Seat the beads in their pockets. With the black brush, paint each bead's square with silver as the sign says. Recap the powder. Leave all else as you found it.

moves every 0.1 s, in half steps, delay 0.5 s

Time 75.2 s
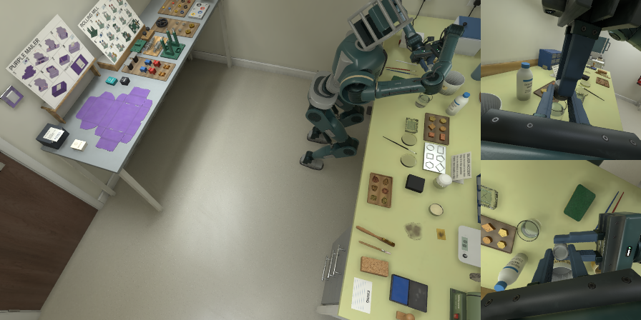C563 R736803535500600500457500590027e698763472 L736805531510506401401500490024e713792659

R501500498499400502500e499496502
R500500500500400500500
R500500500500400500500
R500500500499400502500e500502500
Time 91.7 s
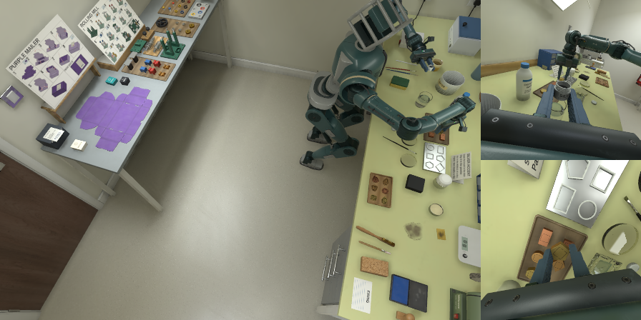C563 R737836450500600500404500472031e667781423 L736805531510506401400500490024e713792659

R495498465
R498500483
hold
hold
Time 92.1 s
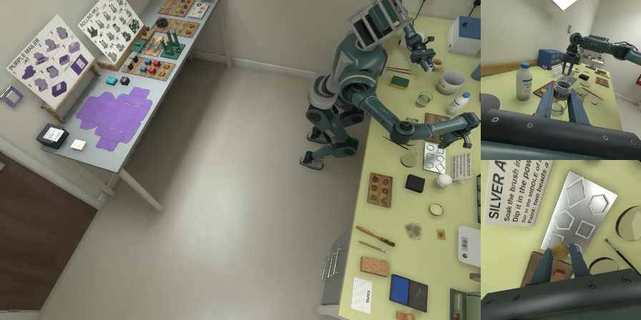C563 R733836425500600500404500472031e657781418 L736805531510506401400500490024e713791659

hold
hold
R500510500
R503522500500498500500
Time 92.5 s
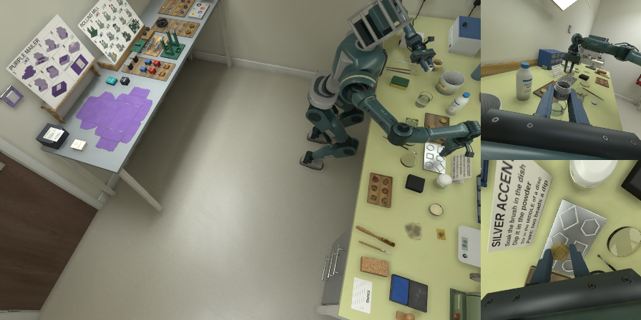C563 R732835418500600500404500472031e657781418 L736805531510506401400500490024e713791659

R503534500
R503538500
R501532498
R501522498
R501514498
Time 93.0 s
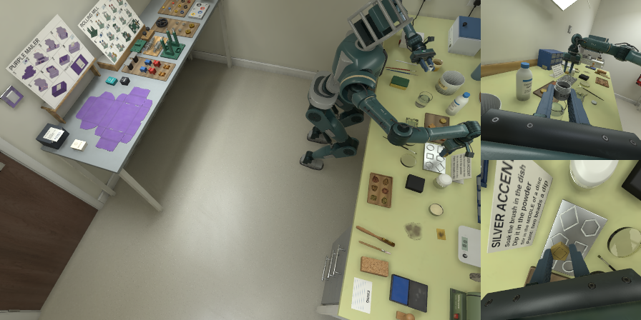C563 R732837418500600500404500472031e657782418 L736805531510506401400500490024e713791659

R500510500
hold
hold
R500500500500500500510
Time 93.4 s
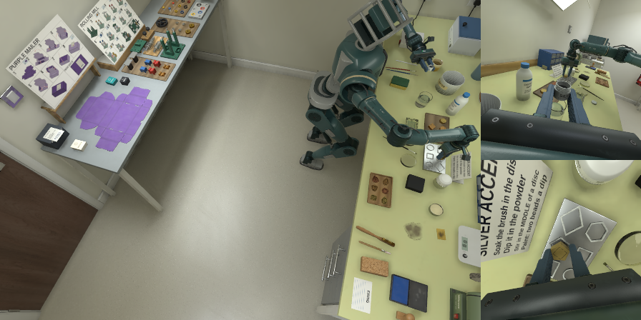C563 R732844418500600500404500471031e657785418 L736805531510506401400500490024e713791659

R500500500500500500507
hold
hold
hold
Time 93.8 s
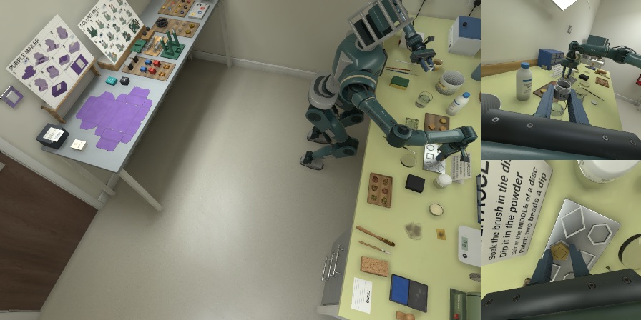C563 R733846418500600500404500472031e657785418 L736805531510506401400500490024e713791659

R500490500
R499478504
R501470524500500500497
R505470548500498500497
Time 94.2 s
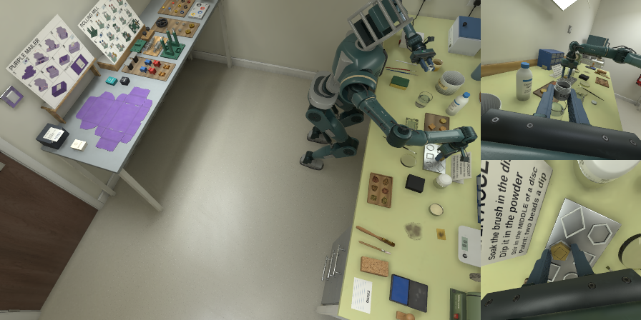C563 R733846418500600500404500472038e657785418 L736806531510506401400500490024e713791659

R510480574
R512494591e524490512
R511502598e527490514
R511500598500498500500e530492517
R511500598e535492520
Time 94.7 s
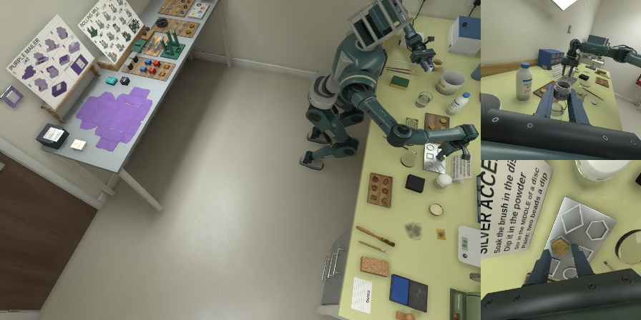C563 R733841422500600500404500471035e658783418 L736805531510506401400500490024e713791659

R511500598e538496523
R510500590e541500525
R509500579502498501500e538500526
R506502553e528498520
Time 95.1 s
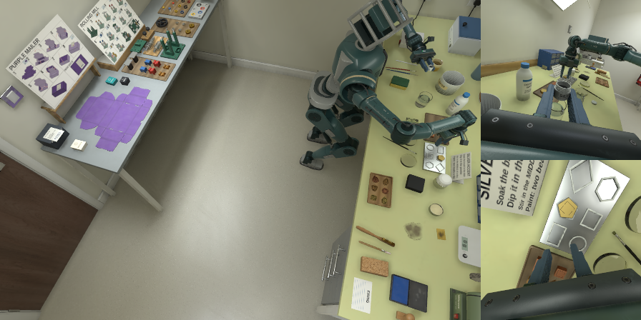C563 R735840441500600500404500471035e664781421 L736805531510506401400500490024e713792659

R502500532
R500500516
hold
hold
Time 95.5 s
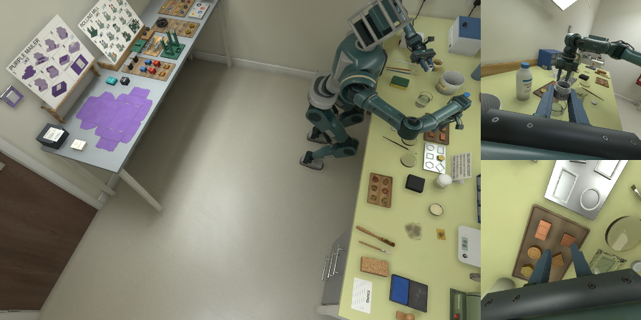C563 R737839462500600500405500470035e672781427 L736805531510506401400500490024e713791659

R501500498
hold
R500510500
R500520500500498500500
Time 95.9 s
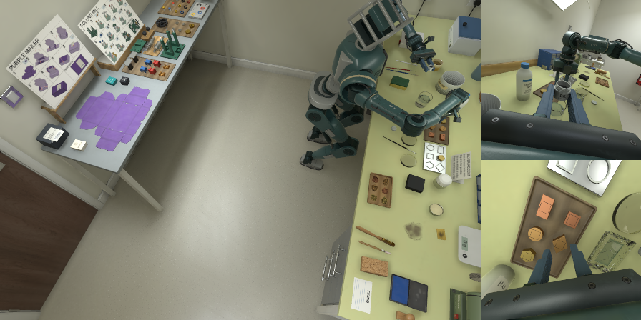C563 R738839468499600500405499469035e674780428 L736805531510506401400500490024e713791659

R501528498
R501530498
R500526500
R500520500
R500512500
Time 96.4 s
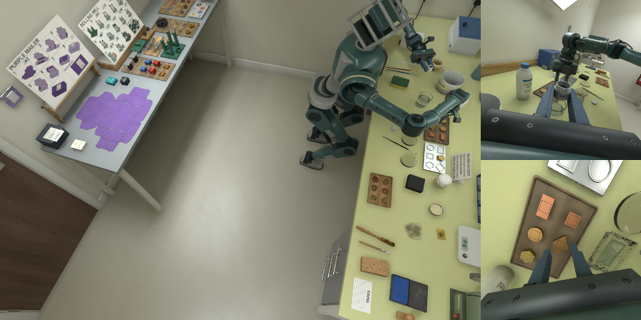C563 R738842468500600500405500469035e674781428 L736805531510506401400500490024e713791659

hold
hold
R500500500498500499496
hold
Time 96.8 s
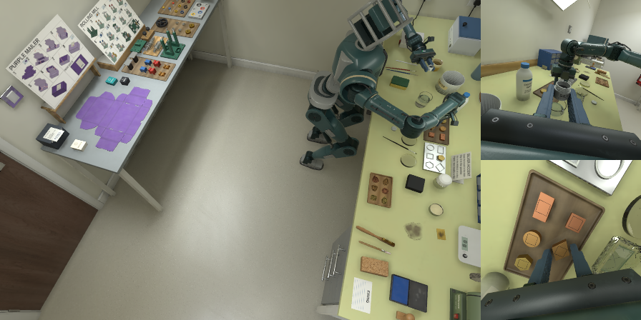C563 R738847468500600500405500468035e675784428 L736805531510506401400500490024e713791659

R500500500500500500496
hold
R500500500500500500496
hold
R500500500500500500496
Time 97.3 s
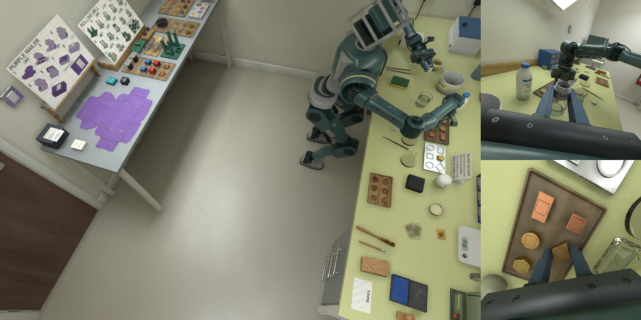C563 R738848468500600500405500468031e675784428 L736805531510506401400500490024e713791659

R500500500500500500505
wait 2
R500488500
R500472497
R497454485
R493446464
R490460433
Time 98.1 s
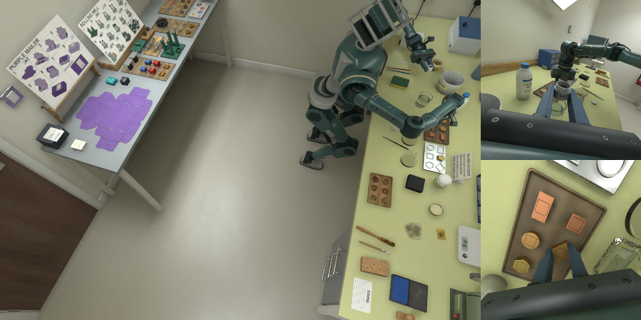C563 R738848468500600500405500468027e675784428 L736805531510506401400500490024e713791659

R486484409
R484496398
R482496394
R484496395e459498480
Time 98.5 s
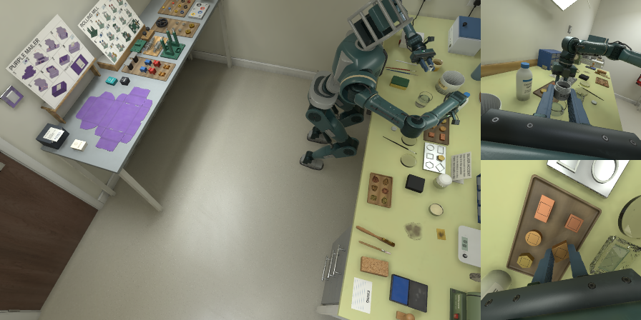C563 R738841465500600500405500468027e672781426 L736805531510506401400500490024e713791659

R484496395e464496484
R483496397500502500500
R483496397
R485498406
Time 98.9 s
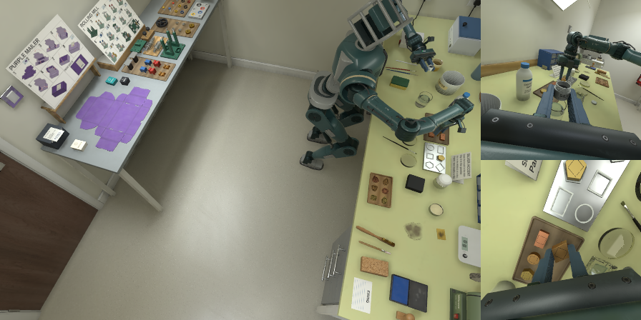C563 R735837445500600500405500468027e662781420 L736805531510506401400500490024e713791659

R487498418499500502500
R490498438
R496500463
R498500483
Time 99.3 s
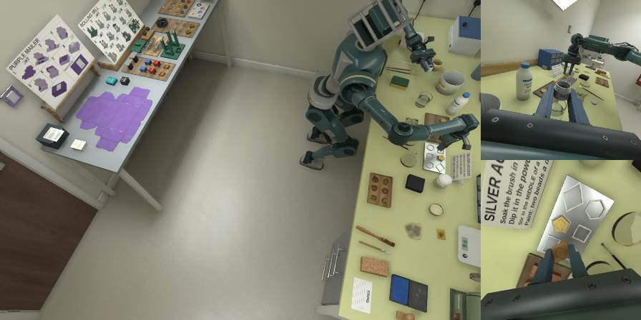C563 R731836422500600500405500469027e655782417 L736805531510506401400500490024e713792659

hold
hold
hold
R500510500
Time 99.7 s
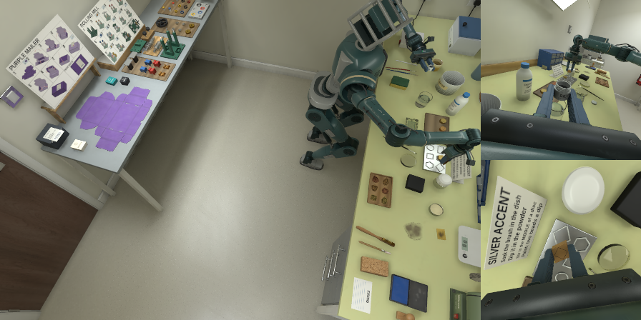C563 R729835406500600500405500469027e654782417 L736805531510506401400500490024e713792659

R500524500
R502536501
R502538501500498500500
R502530501
R500520500
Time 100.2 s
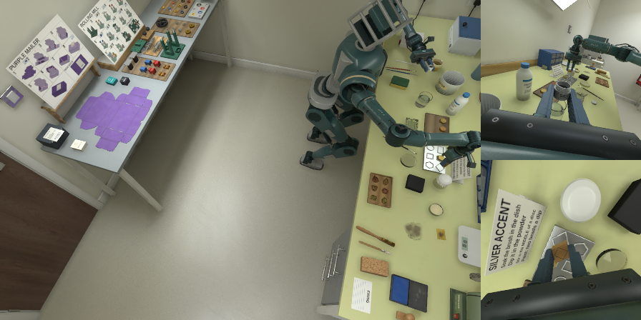C563 R728836405500600500405500469027e654783417 L736805531510506401400500490024e713792659

R500514500
R500510500
hold
hold
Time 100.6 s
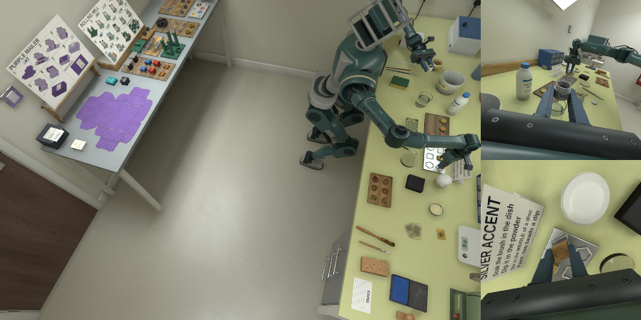C563 R728843405499600500405499468027e655785417 L736806531510506401400500490024e713792659

R500500500500500500510
R500500500500500500507
hold
hold
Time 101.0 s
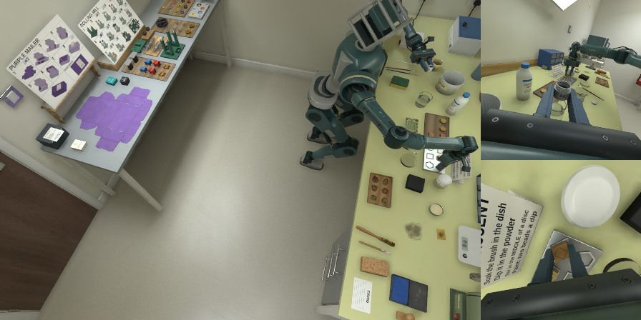C563 R729846405499600500405499468027e655786417 L736805531510506401400500490024e713792659

R500498500
R500488500
R502476504501502498496
R510470526501510498500
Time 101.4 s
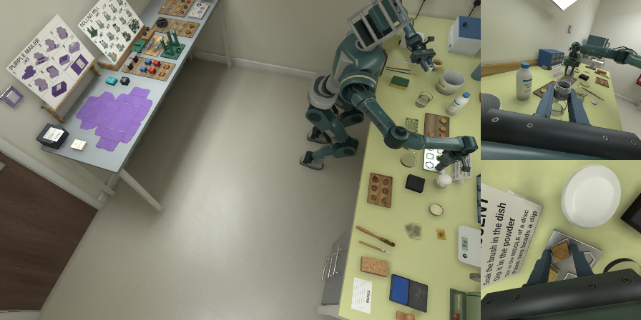C563 R729846405499600500405499468034e655786417 L736805531510506401400500490024e713792659

R517472549500520500500
R528482571499530502500e524484512
R533494580500536500500e534486515
R534500586500536500500
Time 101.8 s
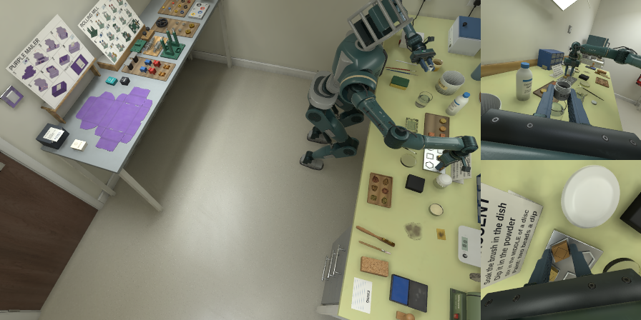C563 R729844405500600500405500468030e654785417 L736806531510506401400500490024e713792659

R534500586500536500500
R534500586501536498500
R534500586501538498500
R532500579500536500500
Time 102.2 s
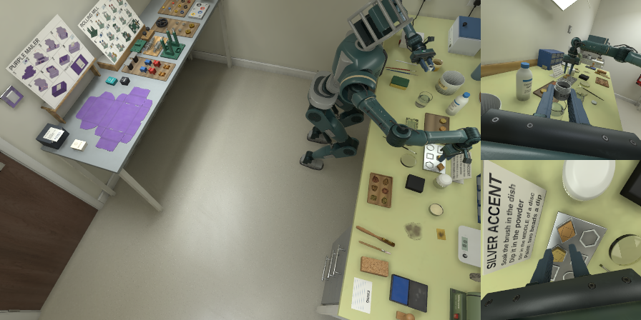C563 R733839417500600500401499485030e659782419 L736805531510506401400500490024e713792659

R528500571500530500500
R518500551501520498500
R512500530501512498500
R506500512500506500500
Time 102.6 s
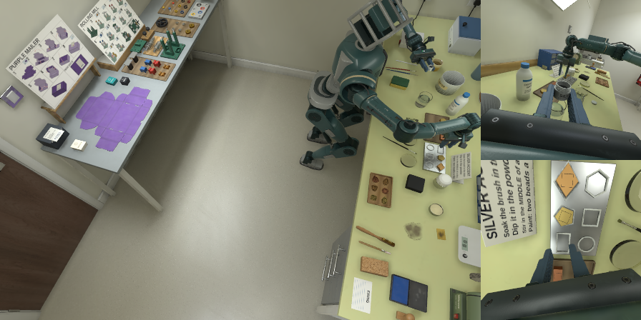C563 R740839436500600500401500513030e668782423 L736805531510506401400500490024e713792659

hold
hold
hold
hold
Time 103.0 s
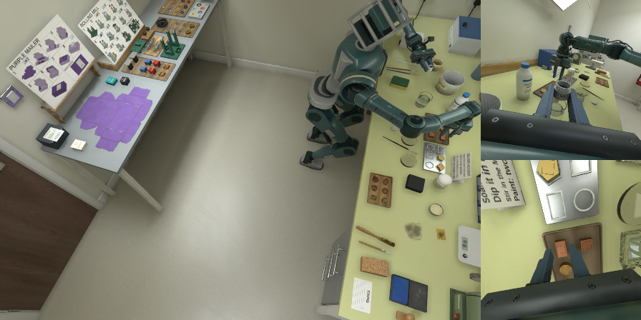C563 R746839450500600500405500532030e674782428 L736806531510506401400500490024e713792659

R500510500
R500522500
R500530500
R500530500
R502526501
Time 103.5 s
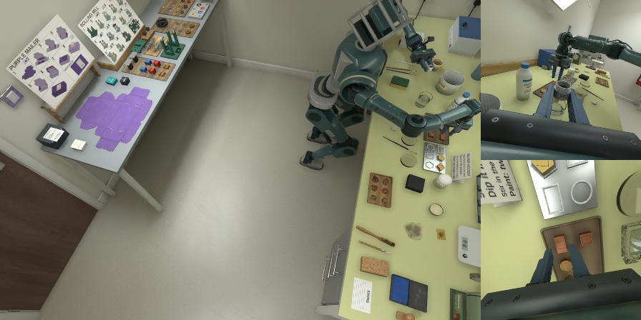C563 R746839450500600500406500534030e674782428 L736805531510506401400500490024e713792659

R500522500
hold
hold
R500500500
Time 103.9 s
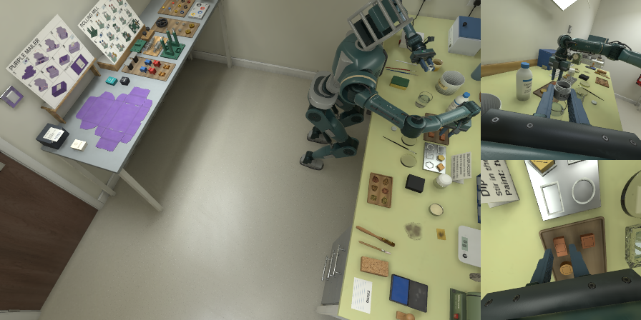C563 R746844450500600500406500534030e675784428 L736805531510506401400500490024e713792659

R500500500500498500496
hold
R500500500500500500496
hold
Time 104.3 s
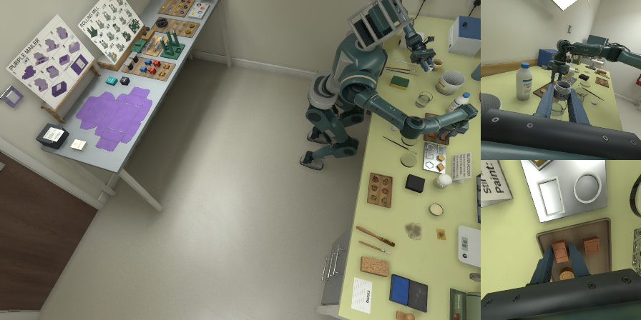C563 R746848450500600500406500534030e675785428 L736805531510506401400500490024e713792659

R500500500500500500496
hold
R500500500500500500496
hold
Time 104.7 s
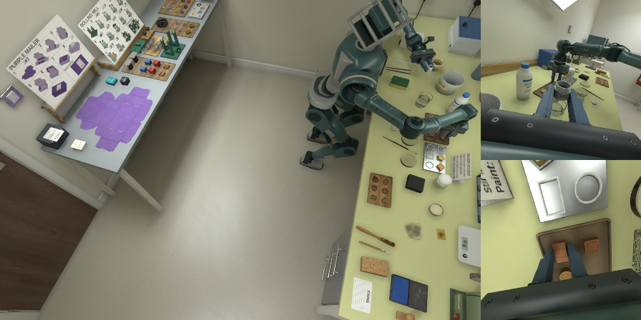C563 R746848450500600500406500533023e675785428 L736805531510506401400500490024e713792659

R500500500500500500496
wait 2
R500490500
R501478498
R498460493e494478498
R491448483e485468493
R478454457e471478482
R470472432
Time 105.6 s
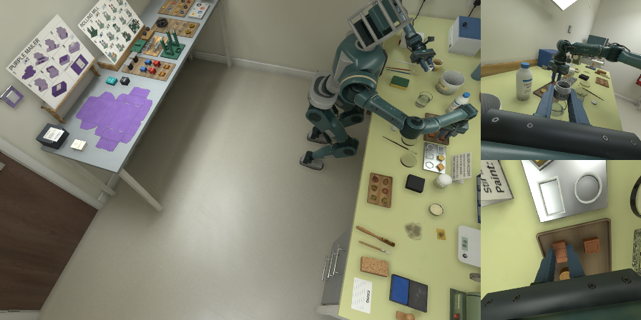C563 R746848450500600500406500533021e675785428 L736805531510506401400500490024e713792659

R468486428502502501500
R472492436
R481496457
R487498474
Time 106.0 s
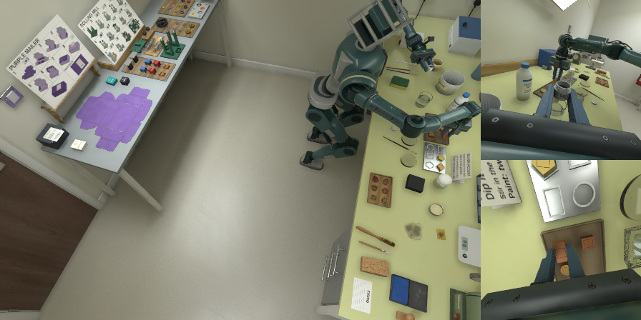C563 R745839447500600500406500533021e671780426 L736806531510506401400500490024e713792659

R494498488
hold
hold
hold
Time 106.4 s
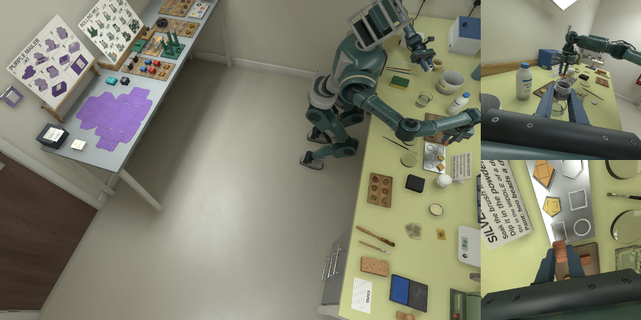C563 R738836433500600500406500534021e664780421 L736805531510506401400500490024e713792659

R502512501
R500524500
R500536500
R500540500
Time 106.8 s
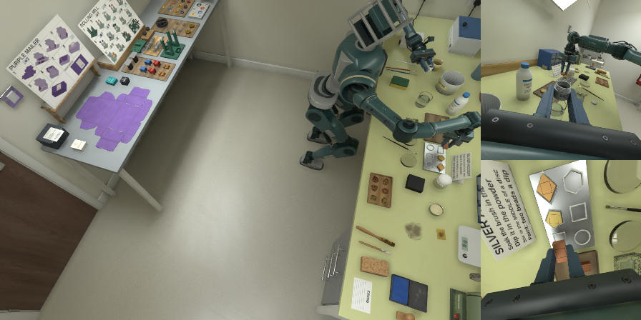C563 R737835431500600500406500534021e663780421 L736805531510506401400500490024e713792659

R500532500
R500522500
R500512500
R500510500
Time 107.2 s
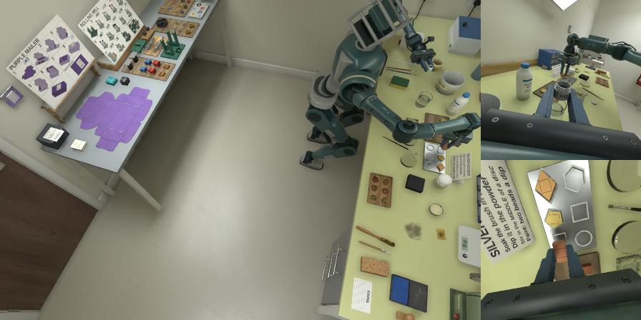C563 R737840431500600500406499534021e663782421 L736806531510506401400500490024e713792659

hold
hold
R500502500500500500510
R500502500500500500507
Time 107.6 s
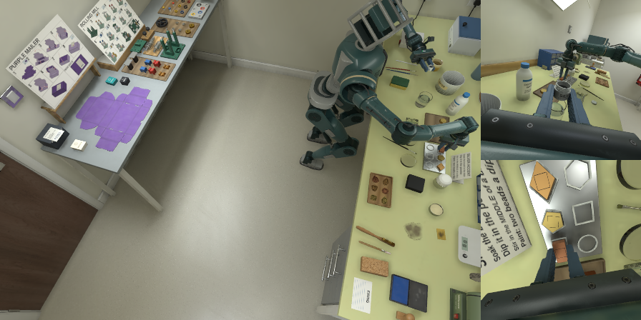C563 R737845431500600500406500534021e663784421 L736805531510506401400500490024e713792659

hold
hold
R500498500
R500490500
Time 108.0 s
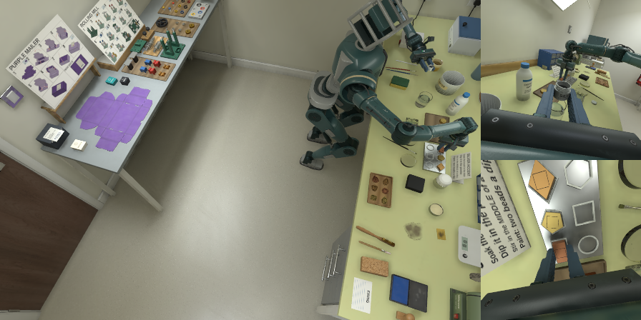C563 R737846431500600500406500534025e663785421 L736805531510506401400500490024e713792659

R499480504500500500505
R496470517
R494468536
R490478564
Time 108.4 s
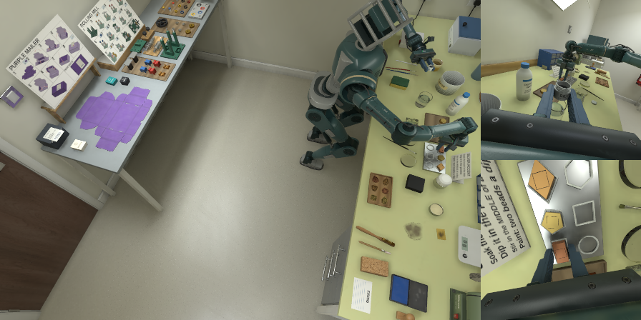C563 R737846431500600500406500534028e663785421 L736805531510506401400500490024e713792659

R486494581e506488505
R488500580
R489500568
R493500548500500500500
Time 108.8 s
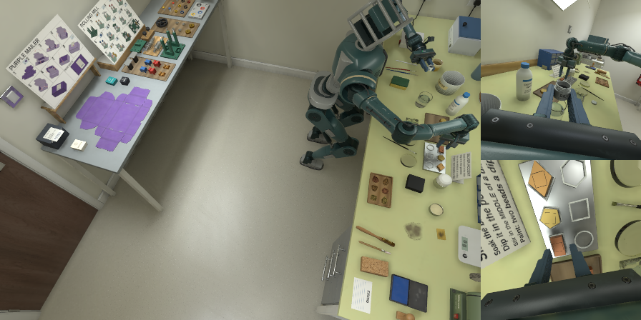C563 R737840435500600500406500534033e663783421 L736805531510506401400500490024e713792659

R495500529
R497500513
hold
hold
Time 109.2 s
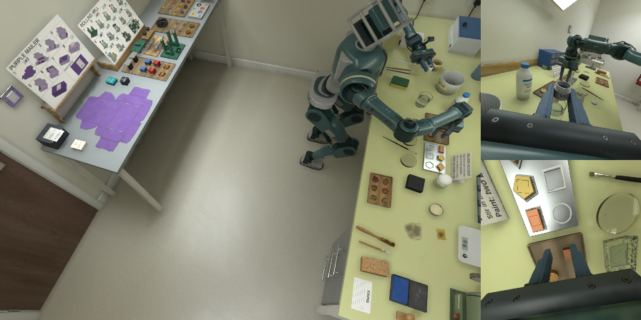C563 R734839451500600500406500534033e665781422 L736806531510506401400500490024e713792659

R500510500
R501520498
R501528498
R503532500
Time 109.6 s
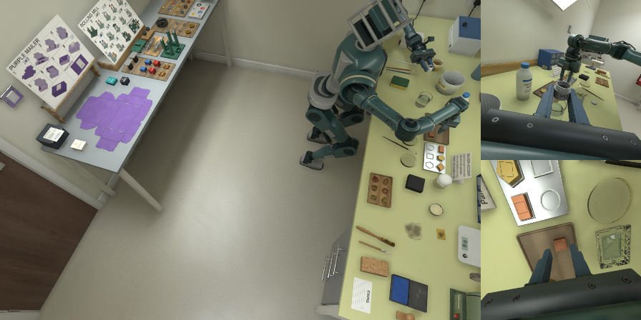C563 R733839455500600500406500534033e666781422 L736805531510506401400500490024e713792659

R500528500500498500500
R500520500
R500510500
hold
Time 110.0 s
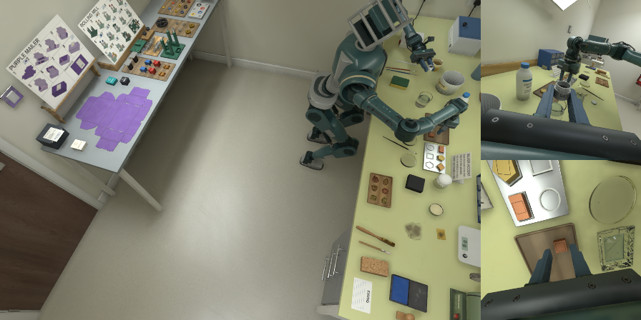C563 R733843455500600500406500534033e666782422 L736805531510506401400500490024e713792659

hold
R500500500500500500496
hold
hold
